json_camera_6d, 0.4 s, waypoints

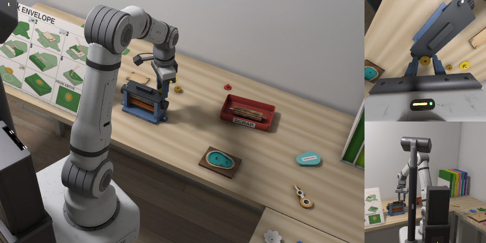R -68 -106 1647, -7 71 70, -37 -67 64, 35. Base. Camera 1205, 6 -71 -70
{"arm": {"position": [-0.068, -0.106, 1.647], "rotation": [-0.925, 0.221, -0.309, -0.374, -0.672, 0.639], "gripper": 0.035}, "base": [0.000, 0.000, 0.000]}

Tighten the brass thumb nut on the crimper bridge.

{"arm": {"position": [-0.068, -0.106, 1.647], "rotation": [-0.278, 0.668, -0.690, -0.959, -0.238, 0.156], "gripper": 0.035}, "base": [0.000, 0.000, 0.000]}
